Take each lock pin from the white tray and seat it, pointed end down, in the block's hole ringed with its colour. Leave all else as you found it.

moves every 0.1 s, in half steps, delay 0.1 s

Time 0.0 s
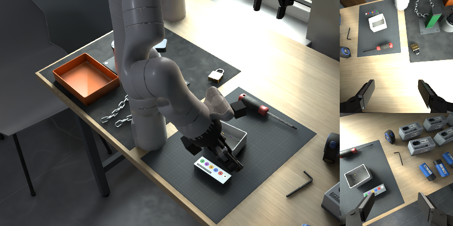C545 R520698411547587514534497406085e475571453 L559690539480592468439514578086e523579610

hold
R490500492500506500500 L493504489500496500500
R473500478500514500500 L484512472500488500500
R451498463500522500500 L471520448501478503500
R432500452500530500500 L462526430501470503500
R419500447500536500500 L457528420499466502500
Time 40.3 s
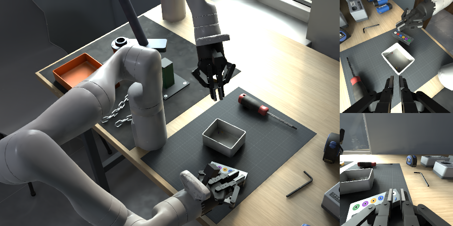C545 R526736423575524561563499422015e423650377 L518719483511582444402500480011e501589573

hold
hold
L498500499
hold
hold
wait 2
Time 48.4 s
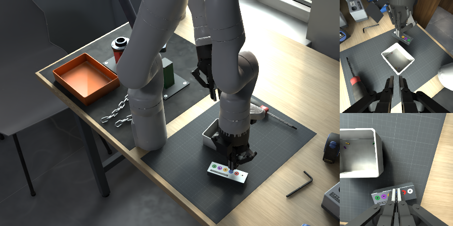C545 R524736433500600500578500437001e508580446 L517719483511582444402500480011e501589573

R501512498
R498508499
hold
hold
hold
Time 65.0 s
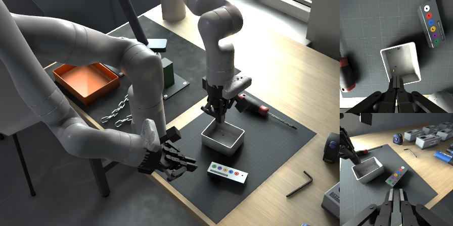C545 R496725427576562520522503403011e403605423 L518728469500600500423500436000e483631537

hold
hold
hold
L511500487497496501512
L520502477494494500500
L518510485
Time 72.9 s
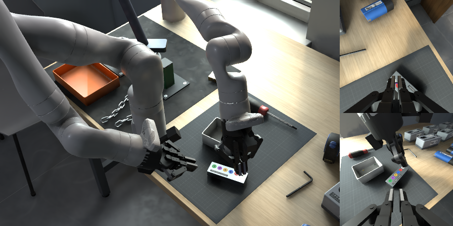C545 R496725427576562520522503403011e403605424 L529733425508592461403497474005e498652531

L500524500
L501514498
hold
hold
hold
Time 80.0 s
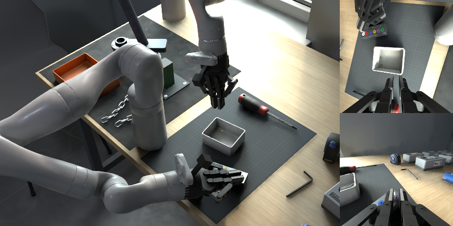C545 R526737425593524529530500404011e389671399 L517721477506596471417521552011e491598560

R501504498500500500494
R500504500500500500495
hold
hold
hold
hold
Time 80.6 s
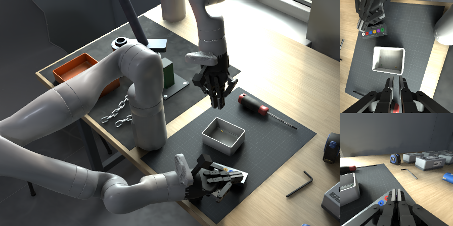C545 R526737424593524529530500404002e389671399 L517721477506596471417521552011e491598560

hold
hold
hold
hold
hold
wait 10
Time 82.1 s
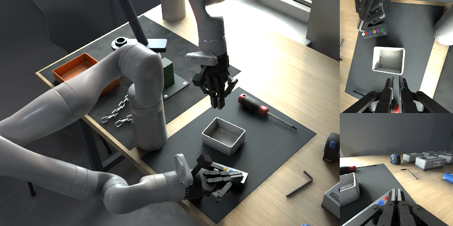C545 R526737424593524529530500404002e389672399 L517721477506596471417521552011e491598560

hold
hold
hold
hold
hold
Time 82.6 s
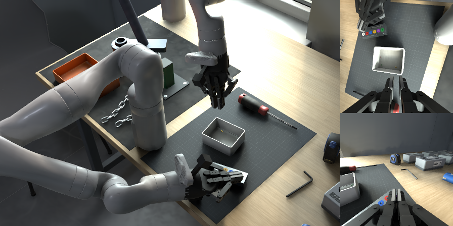C545 R526737424593524529530500404002e389672399 L517721477506596471417521552011e491598560

hold
hold
hold
hold
hold
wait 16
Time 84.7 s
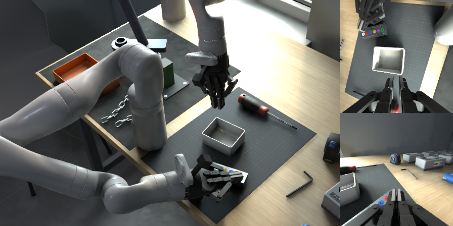C545 R526737424593524529530500404002e389672399 L517721477506596471417521552011e491598560

hold
hold
hold
R500494500
R500486500499500504500
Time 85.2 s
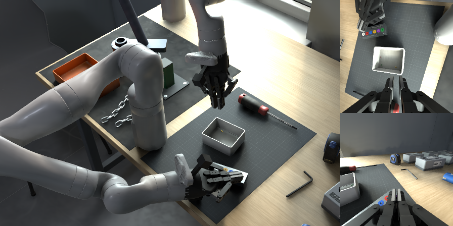C545 R526737424593524529530500404002e389671399 L517721477506596471417521552011e491598560

R497486503490498511500
R493494508482496521500
R489496513475492532500
R487496515468490540500
R487498515471484543500
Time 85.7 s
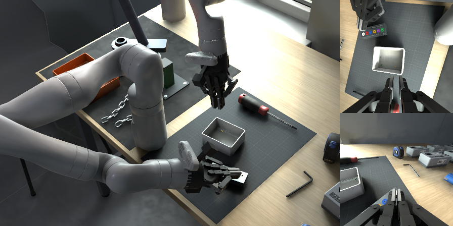C545 R524735427583550527536490407002e397647396 L517721477506596471417521552011e491598560

R487500515481478544500
R489498513486476542500
R492498512485478537500
R492500512485480537500
R492500512486482535500
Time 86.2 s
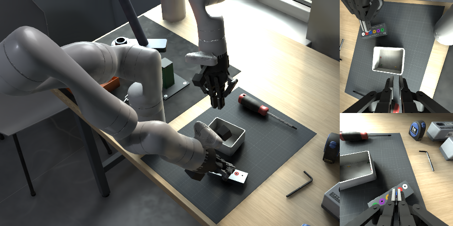C545 R521735431551581530557494418002e441603396 L517721477506596472417521552011e491598560

R495500509485484531500
R495500509485486527500e623432562
R496500507484488524500e607448565
R495500509484488524500e607454572
R495500509486488523500e601462576
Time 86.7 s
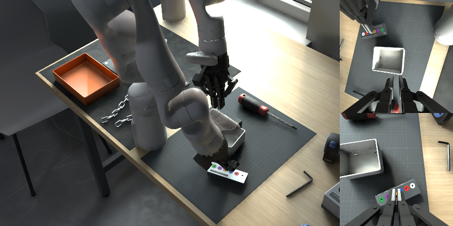C545 R520735433526594522568498427002e474585413 L517721477506596472417521552011e491598560

R495500509487488521500e589470574
R496500507485488520500e580478571
R493502508485488520500
R493502508485488518500
R495502509485488518500
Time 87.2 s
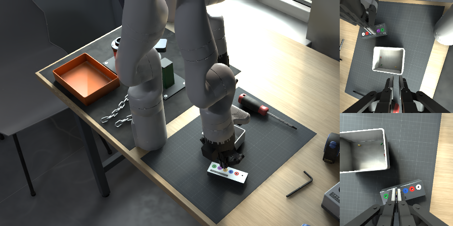C545 R518735435507599511576501435002e494579432 L517721477506596471417521552011e491598560

R495502509485488518500e560496567
R494502506488490517500
hold
hold
R499500502
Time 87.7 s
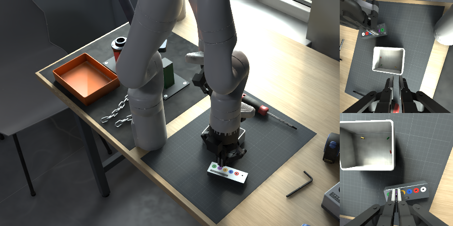C545 R517735437497600503580504440002e503579442 L517721477506596471417521552011e491598560

hold
hold
hold
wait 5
R498506499
R498512499
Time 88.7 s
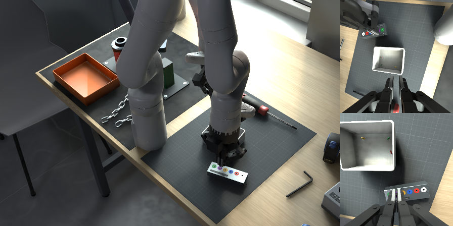C545 R517736437496600503580505440002e504579442 L517721477506596471417521552011e491598560

R498512499
R500510500
hold
R500500500
hold
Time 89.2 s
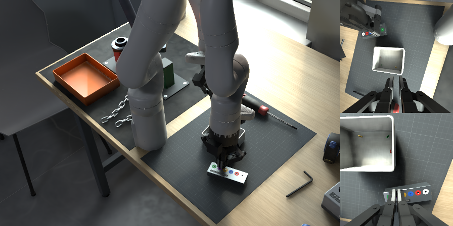C545 R517737437496600503580505440002e506580441 L517721477506596471417521552011e491598560

hold
hold
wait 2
R500500500500500500505
hold
hold
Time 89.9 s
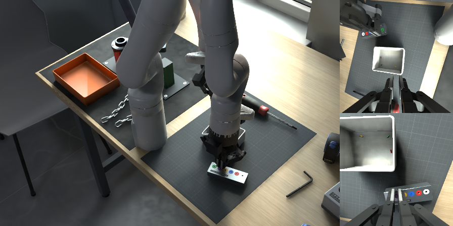C545 R517737437496600503580505440011e506580441 L517721477506596471417521552011e491598560

hold
hold
hold
hold
hold
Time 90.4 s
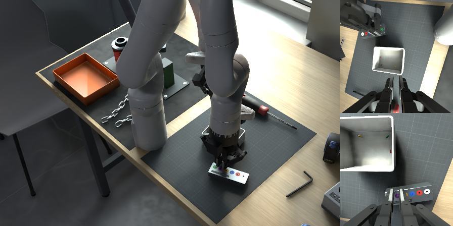C545 R517737437496600503580505440011e506580441 L517721477506596471417521552011e491598560

hold
R500494500
R498486499
R493484496506508496500
R486488491511516491500
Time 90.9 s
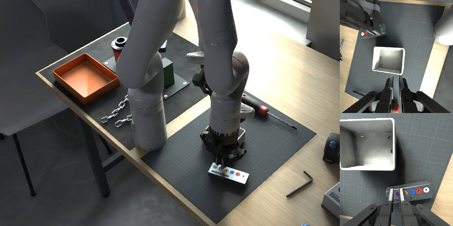C545 R516735436498600504578505438011e502579440 L517721477506596471417521552011e491598560

R484490490515516488500
R484492490515516486500
R486494491515514486500e431504447
R485494493517514487500e432508450
R488494492515514486500
